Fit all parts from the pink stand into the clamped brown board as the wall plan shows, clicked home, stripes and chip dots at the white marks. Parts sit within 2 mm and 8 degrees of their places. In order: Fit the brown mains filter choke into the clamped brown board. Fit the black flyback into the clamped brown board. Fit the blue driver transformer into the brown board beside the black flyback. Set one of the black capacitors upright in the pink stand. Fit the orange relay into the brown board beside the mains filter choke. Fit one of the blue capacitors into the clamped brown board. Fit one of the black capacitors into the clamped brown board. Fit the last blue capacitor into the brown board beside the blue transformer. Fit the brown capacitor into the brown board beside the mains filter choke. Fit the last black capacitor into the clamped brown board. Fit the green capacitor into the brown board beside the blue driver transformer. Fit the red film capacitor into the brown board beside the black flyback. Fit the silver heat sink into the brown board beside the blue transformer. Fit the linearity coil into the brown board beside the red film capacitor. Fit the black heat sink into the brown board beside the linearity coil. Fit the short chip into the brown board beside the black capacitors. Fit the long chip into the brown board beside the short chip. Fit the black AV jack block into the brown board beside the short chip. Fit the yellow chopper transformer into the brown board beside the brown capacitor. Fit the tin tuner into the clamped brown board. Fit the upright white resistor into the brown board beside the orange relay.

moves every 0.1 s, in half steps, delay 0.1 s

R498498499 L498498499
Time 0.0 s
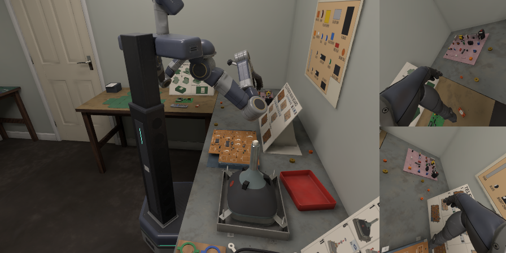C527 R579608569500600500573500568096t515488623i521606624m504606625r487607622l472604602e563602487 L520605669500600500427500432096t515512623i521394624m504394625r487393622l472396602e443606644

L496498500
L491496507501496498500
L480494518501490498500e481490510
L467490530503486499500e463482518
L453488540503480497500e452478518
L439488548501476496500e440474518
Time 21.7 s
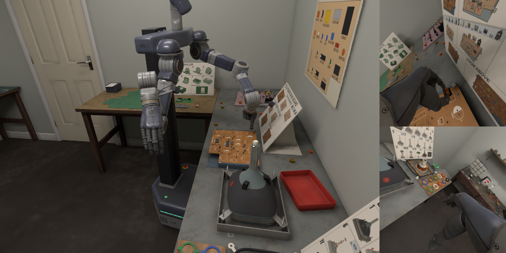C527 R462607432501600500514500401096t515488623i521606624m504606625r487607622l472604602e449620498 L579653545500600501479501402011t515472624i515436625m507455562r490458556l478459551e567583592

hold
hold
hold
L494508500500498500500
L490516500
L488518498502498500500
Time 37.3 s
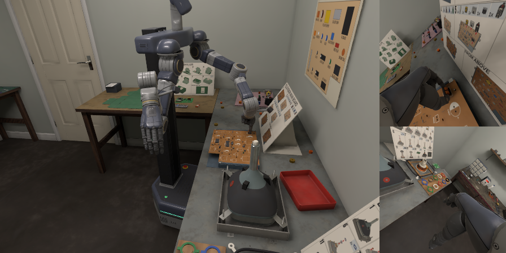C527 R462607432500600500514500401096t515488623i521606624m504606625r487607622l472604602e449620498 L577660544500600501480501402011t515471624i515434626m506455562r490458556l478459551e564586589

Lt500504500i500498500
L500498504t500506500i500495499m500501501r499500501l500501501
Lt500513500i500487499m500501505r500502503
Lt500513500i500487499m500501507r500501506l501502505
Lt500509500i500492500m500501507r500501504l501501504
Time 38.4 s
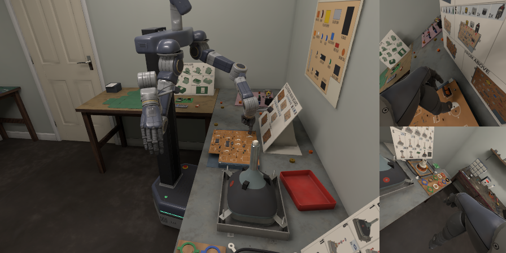C527 R462607432501600500514500401096t515488623i521606624m504606625r487607622l472604602e449620498 L577660544500600501480501402035t515488624i515419625m506457574r490460564l478461557e564586589

L500478504500502500500
L506462512500508500500
L517456534498522500500l501500501e541474543
L529456557498536500500
L538460575500546500500
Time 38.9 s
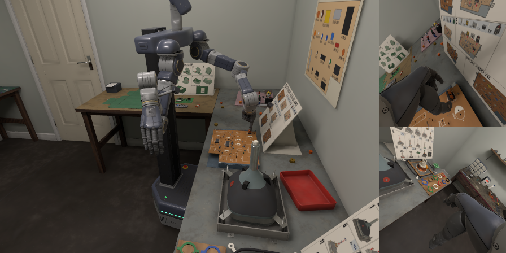C527 R462607432501600501514500401096t515488623i521606624m504606625r487607622l472604602e449620498 L579653547500600501472500404035t515488624i515419625m506457574r490460566l478461559e570582595

L544462585500552500500
L546466587500556500500e544456609
L546468587502556500500e534446613
L546470587502556500500e522444618
L546470589500556502500e507444626
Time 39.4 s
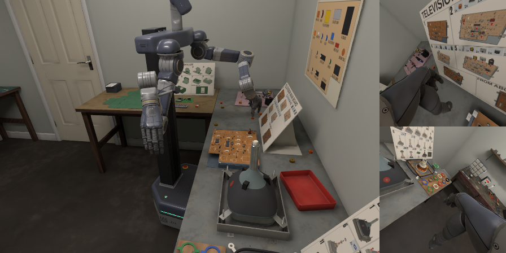C527 R462607432501600500514500401096t515488623i521606624m504606625r487607622l472604602e449620498 L591643570500600500429500429035t515488624i515419625m506457574r490460566l479461559e582572624

L546472589500558502500e491444632
Re500500500 L546474589500558500500e475440636
L546476591500558500500e459438633
Re500502496 L546476591500558500500e441442631
L546474589498558500500e425442622
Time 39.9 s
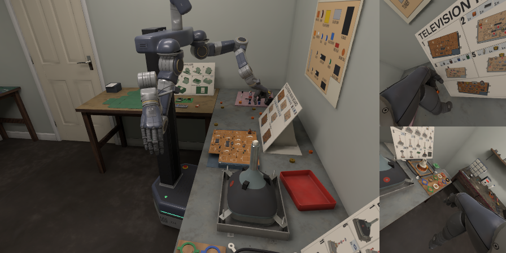C527 R462607432501600501514501401096t515488623i521606624m504606625r487607622l472604602e449620498 L605636594499600501403499478035t515488624i515419625m506457574r490460566l479461559e578555661

L544478587498556502500e422446598
L544478583500552500500e428446573
L542482577498550500500e437462555
L535484565498544500500e449484543
L531486555498536498500e463494529
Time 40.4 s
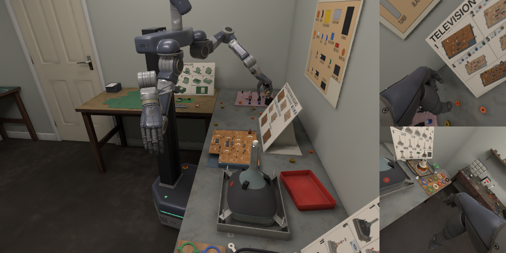C527 R462607432501600500514500401096t515488623i521606624m504606625r487607622l472604602e449620498 L617631617498600501404498529035t515488624i515419625m506457574r490460566l479461559e559541685

L527488549500532500500e474502521
L527488549500532500500e471532529
L529488551500536498500e465574539
L529488555500538500500e469598533
L529488559500540500500e484600516
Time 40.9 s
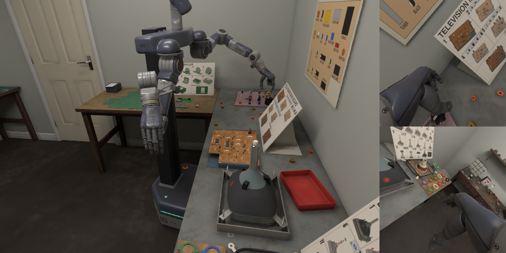C527 R462607432500600500514500401096t515488623i521606624m504606625r487607622l472604602e449620498 L626627632499600501419499558035t515488624i515419625m506457574r490460566l479461559e549548694

L537488571500546500500e500586498
L542490581500554500500
L542492577500554500500
L537494571500548500500
L529496557500540500500
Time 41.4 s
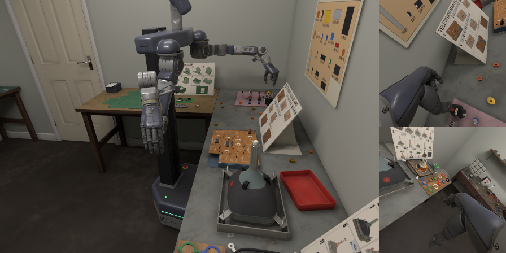C527 R462607432500600500514500401096t515488623i521606624m504606625r487607622l472604602e449620498 L636624651499600500452499588035t515488624i515419625m506457574r490460566l479461559e552568692

L521500542502530500500
L513506528502518498500
L506512518502510498500
L500510510502504500500
hold
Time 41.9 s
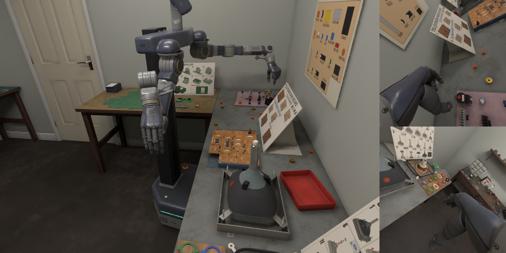C527 R462607432500600500514500401096t515488623i521606624m504606625r487607622l472604602e449620498 L642626661500600500475500597035t515488624i515419625m506457574r490460566l479461559e563569682

hold
L498498500
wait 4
L498498498
hold
hold
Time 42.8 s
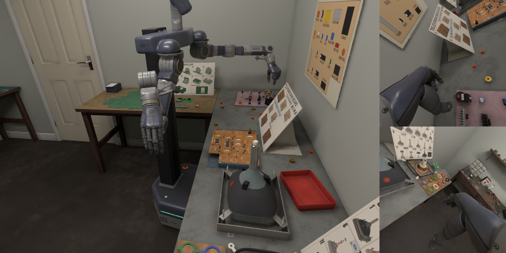C527 R462607432500600500514500401096t515488623i521606624m504606625r487607622l472604602e449620498 L642626662499600501475499597035t515488624i515419625m506457574r490460566l479461559e564569682

hold
R498502500 L498502500
R498514500e500514502 L498512500e502508498
R498530500e500530500 L498528500e502524498
R498542500e502542502 L498542500e502540498
R498552500e504548508 L498550500e502546496
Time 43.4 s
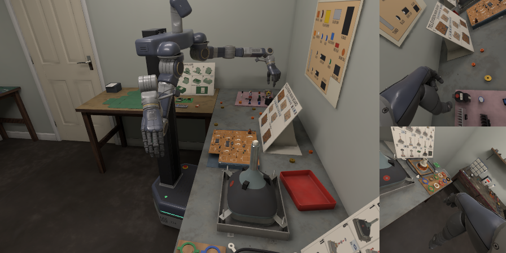C527 R462612432500600500514500401096t515488623i521606624m504606625r487607622l472604602e449623498 L642631662499600501475499597035t515488624i515419625m506457574r490460566l479461559e564571682

R498550500e502546508 L498548500e502546496
R498540500e500540502 L498540500e502542498
R496534500e500536498 L498534500e502536498
R496534500e500536498 L498532498e502536498
R498536500e500538498 L498534500e502536500
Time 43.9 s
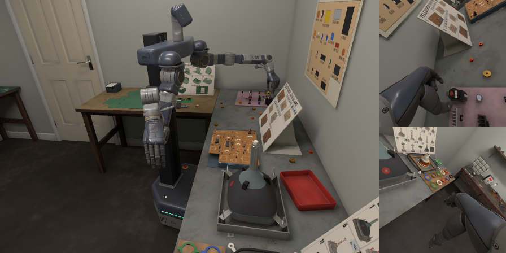C527 R462624432500600500514500401096t515488623i521606624m504606625r487607622l472604602e450635499 L642643662499600501475499597035t515488624i515419625m506457574r490460566l479461559e564583681

R500534500e500538496 L498534500e500536500
R498526500e496532490 L498524500e500532502
Re496518492
hold
hold
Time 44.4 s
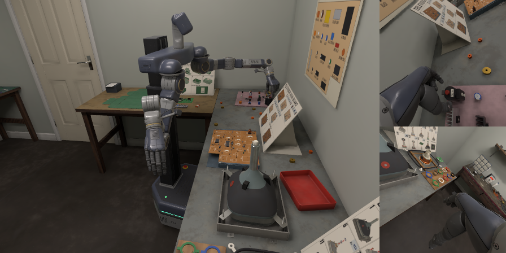C527 R462630432500600500514500401096t515488623i521606624m504606625r487607622l472604602e449644498 L642649661499600501475499597035t515488624i515419625m506457574r490460566l479461559e564592682

R500502502500500500500
hold
L498502500
L498510500
L498518502
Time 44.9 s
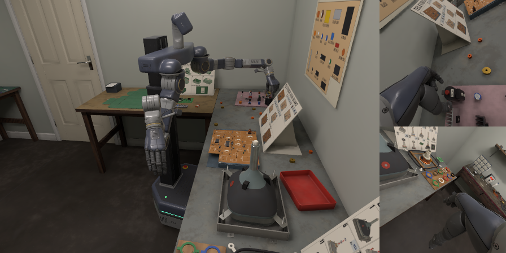C527 R462630432500600500514500401096t515488623i521606624m504606625r487607622l472604602e449643498 L642650661499600501475499597035t515488624i515419625m506457574r490460566l479461559e564591682

L498522502
L498522500498500500500
L498522498
L498520500
L498516500
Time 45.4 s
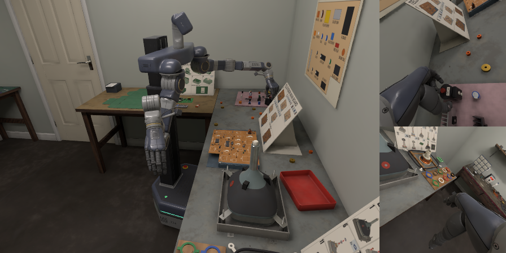C527 R462630432500600500514500401096t515488623i521606624m504606625r487607622l472604602e449643498 L642656661499600500475500597035t515488624i515419625m506457574r490460566l479461559e565595680

L498510500
hold
hold
hold
L496498500500502498500t500495500i500505500
hold
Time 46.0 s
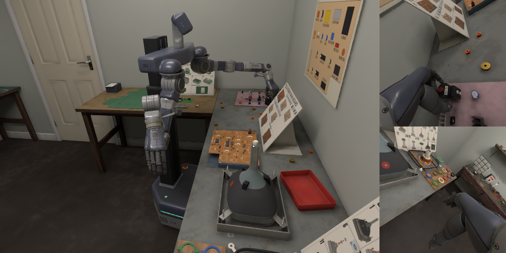C527 R462630432500600500514500401096t515488623i521606624m504606625r487607622l472604602e449643498 L642658661499600500475500597035t515487624i515419625m506457574r490460566l479461559e565596680

Lt500495500i500505500
L498498500t500496500i500505500
Lt500496500i500505500
Lt500496500i500505500
Lt500496500i500500499
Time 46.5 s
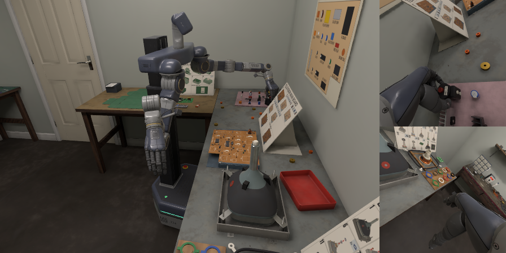C527 R462630432500600500514500401096t515488623i521606624m504606625r487607622l472604602e449643498 L642658661500600500476500597024t515480624i515426626m506457574r490460566l479461559e564596680

Lt500496499i501506499
Lt501486497i502516497m500500498r500499498l500500498
Lt502478494i503525493m500500497r500500497
L498492500t502475493i503526492m500500497r500500497l501500497
L498486500t502474493i503526492m500500497r500500497
L498478500m500500497r500500497l501500498
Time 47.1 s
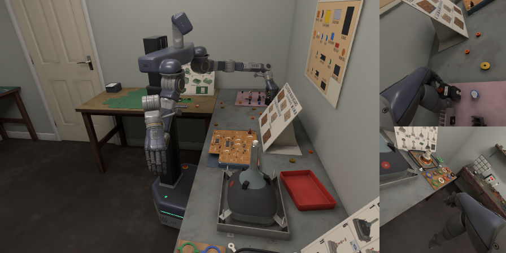C527 R462630432500600500514500401096t515488623i521606624m504606625r487607622l472604602e449643498 L642658661500600500476500597021t515479624i515428625m506457571r490460563l479461557e564596680

L498470500m500500497r500500497l500500498
L498462500m500500497r500500497l500500498
L498462500
L498476500m500500497r500499497l500499498
hold
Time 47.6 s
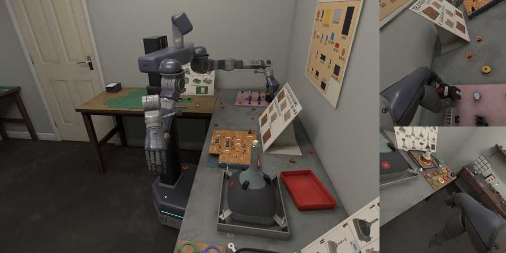C527 R462630432500600500514500401096t515488623i521606624m504606625r487607622l472604602e449643498 L642650662500600500476500597021t515479624i514429625m507456566r491460559l479461554e564593682

L498496500
Lm500499498r499499499l500499499
hold
hold
L498474500r500498499l500499499e498478504
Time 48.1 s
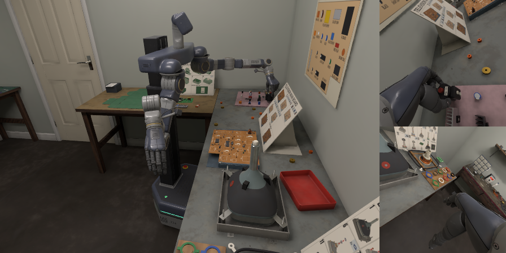C527 R462630432500600500514500401096t515488623i521606624m504606625r487607622l472604602e449643498 L642649662500600500476500597022t515479624i514429625m507456563r490459557l478459552e564592682

L496448496e500468508
L488428482e490470516
L481420462e482466522
L471428439e480468524
L464442421500498500500e476474523
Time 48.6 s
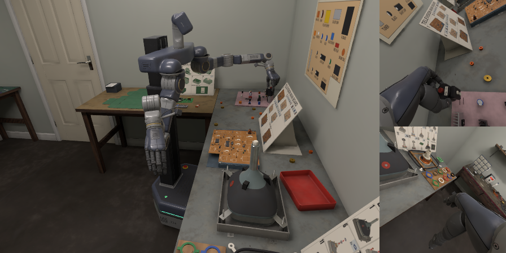C527 R462630432500600500514500401096t515488623i521606624m504606625r487607622l472604602e449643498 L640636657500600500476500597022t515479624i514429625m507455563r490457556l478458551e561585686

L458456411e480480520
L456466407e486482512
L456474405e496486504
L456480403500498502500e502484498
L456484403e506484494
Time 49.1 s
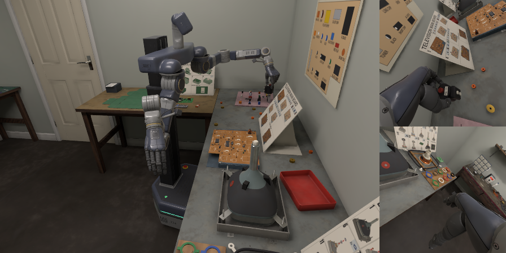C527 R462630432500600500514500401096t515488623i521606624m504606625r487607622l472604602e449643498 L629625633500600501475499597022t515479624i514429625m507455563r490457556l478458551e556579690

L456488403t501474493e510484490
L456490403e516482484
L454492403e520482480
L454494403e525480475
L456496403500498500500e529480469
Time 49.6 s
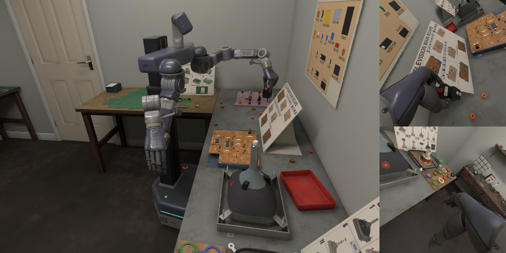C527 R462630432500600500514500401096t515488623i521606624m504606625r487607622l472604602e449643498 L617622606499600501474499597022t514479624i514429625m507455563r490457556l478458551e560574686

L456500405e533478461
L456500403e535476455
L454502403e539490447
L454504405498498500500e539502445
L456506405e539496435
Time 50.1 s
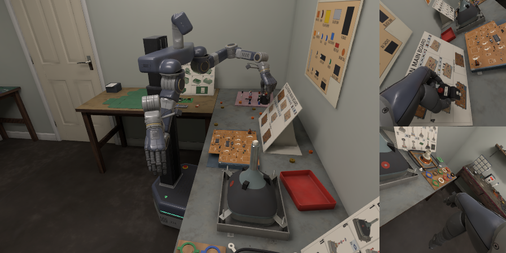C527 R462630432500600500514500401096t515488623i521606624m504606625r487607622l472604602e449644498 L605622579499600501473498596022t514479624i514429625m507455563r490457556l478458551e569569674

L456506405e538486425
L456506403e534482419
L456508405500498500500e530486415
L456510405e524486412
L456510405e520492406
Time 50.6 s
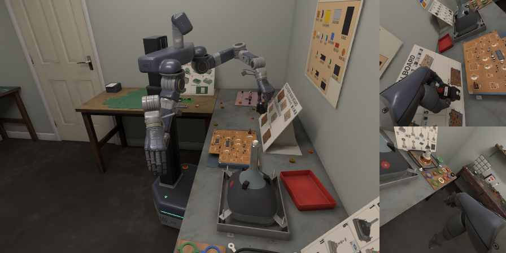C527 R462630432500600500514500401096t515488623i521606624m504606625r487607622l472604602e449643498 L593625551499600501472498596022t514479624i514429625m507455563r490457556l478458551e579565654

R498498502 L456512407e514496404
L456514407e506498400
L458514407e500504400
L458516407498498500500e494508400
L456518407
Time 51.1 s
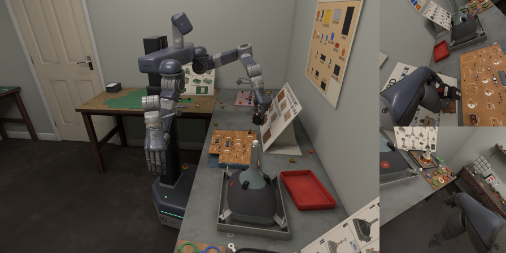C527 R462631432500600500514500401096t515488623i521606624m504606625r487607622l472604602e449644498 L582629524498600501472498596022t514479624i514429625m507455563r490457556l478458551e582564626

L456520409500498498500
L458524409
L460526409e466526405
L460530413498498500500e460526411
L462530419e456532417
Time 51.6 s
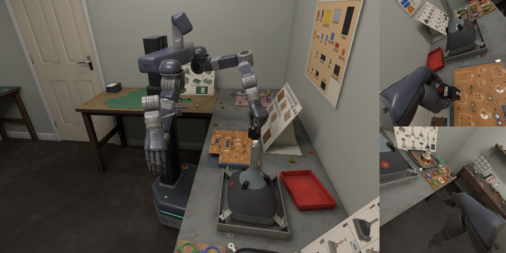C527 R462631432500600500514500401096t515488623i521606624m504606625r487607622l472604602e449643498 L570636498498600502470498595022t514479624i514429625m507455563r490457556l478458551e576570599

L469532433e457534431
L477532450e463530449
L487530470
L492526486
L498522496
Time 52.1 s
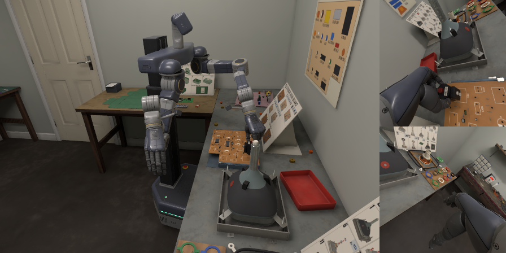C527 R462631432500600500514500401096t515488623i521606624m504606625r487607622l472604602e449643498 L562646480498600501470498595022t514479624i514429625m507455563r490457556l478458551e566578582

L498518500
L498512502
L500506502
L500502504
hold
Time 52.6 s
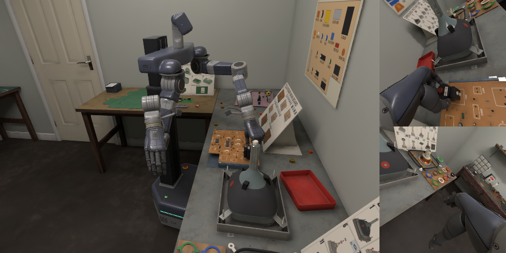C527 R462631432500600500514500401096t515488623i521606624m504606625r487607622l472604602e449643498 L562651479498600501470499595022t514479624i514429625m507455563r490457556l478458551e564582581

hold
hold
Lt503474492i504525493
hold
L498496504
L498496506
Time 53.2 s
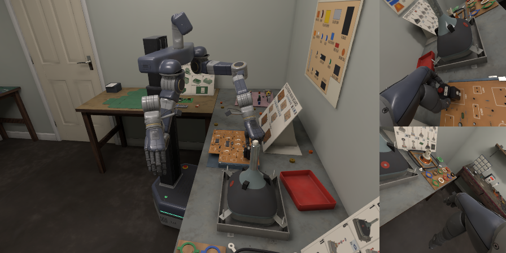C527 R462631432500600500514500401096t515488623i521606624m504606625r487607622l472604602e449643498 L562651480498600501470499595021t514478624i514428625m507455563r490457556l478458551e565582581

hold
hold
hold
L500498504498498500500
L500500506496494502500
hold
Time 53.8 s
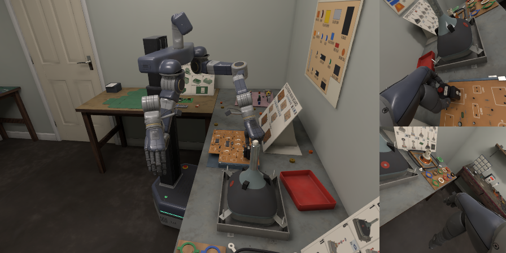C527 R462631432500600500514500401096t515488623i521606624m504606625r487607622l472604602e449643498 L562651480498600500469499595021t514478624i514428625m507455563r490457556l478458551e565582581

L500500504
hold
L498502502
L498502502
L498502504
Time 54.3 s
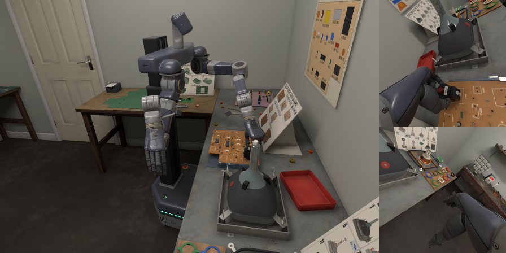C527 R462630432500600500514500401096t515488623i521606624m504606625r487607622l472604602e449643498 L562652480498600499467500594021t514478624i514428625m507455563r490457556l478458551e566582582

hold
hold
L498498502
hold
hold
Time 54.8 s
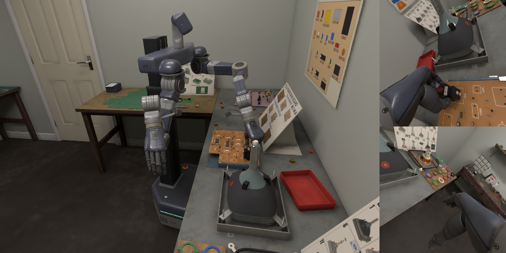C527 R462630432500600500514500401096t515488623i521606624m504606625r487607622l472604602e449643498 L562653480498600499467500594021t514478624i514428625m507455563r490457556l478458551e565582582

hold
L500500504t504465487i506536486
L500504504t505462485i507539484
L498510504t505460484i506541482
L496516502
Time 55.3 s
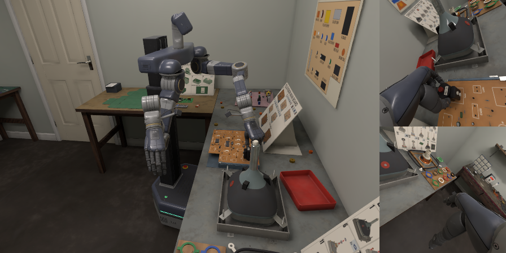C527 R462630432500600500514500401096t515488623i521606624m504606625r487607622l472604602e449643498 L562653480498600499467500594021t515477624i517428626m507455563r490457556l478458551e566583582

L498520502
L498524502t506460484
Le494506492
L498522504
hold
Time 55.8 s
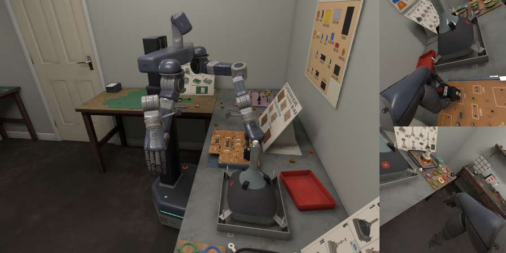C527 R462630432500600500514500401096t515488623i521606624m504606625r487607622l472604602e449643498 L562654480498600498467501594021t514478624i516429625m507455563r490457556l478458551e565583581

L498520504
L498510504
L498500504
L496500502
L496500502
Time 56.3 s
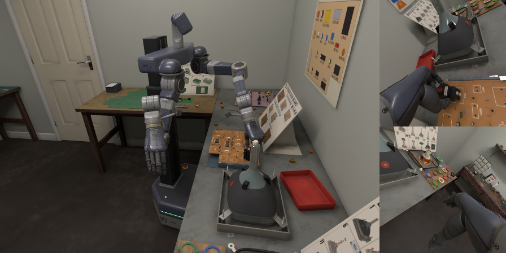C527 R462631432500600500514500401096t515488623i521606624m504606625r487607622l472604602e449643498 L562653480498600499467500594021t514478624i516429625m507455563r490457556l478458551e565582582

hold
hold
hold
L496496502
L496494502
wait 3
Lt502478494i502522494
Lt500501500i500501500
Lt500501500i500499500
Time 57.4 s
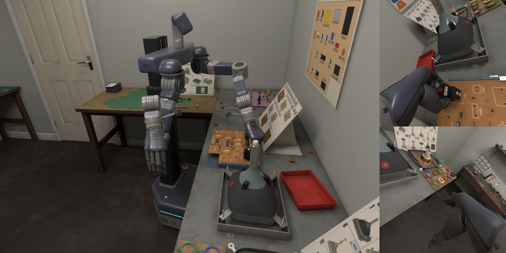C527 R462630432500600500514500401096t515488623i521606624m504606625r487607622l472604602e449643498 L562653480498600499467500594022t513478624i515428625m507455563r490457556l478458551e565582582

Lt501502500i501498500
Lt501503500i501497500
Lt501508500i500493500m500501503r500501502l500501501
Li500492500m500501506r500503503l501502505
L502500504t501504500i500497500m500500506r500501505l500501503
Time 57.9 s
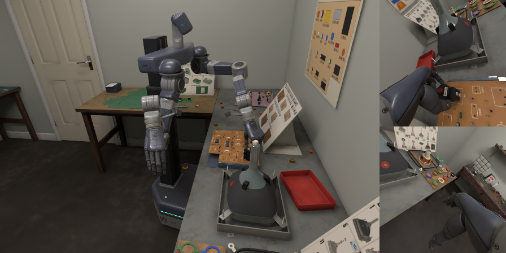C527 R462630432500600500514500401096t515488623i521606624m504606625r487607622l472604602e449643498 L562653480498600499467500594032t514485624i515421626m507456565r490458557l478459552e565582582

Lm500500506r500501503l501501505
Lt501499500m500500505r500500502l500501504
Lm500500504r500500502
Lr500500502l500501502
L498494502r500500502
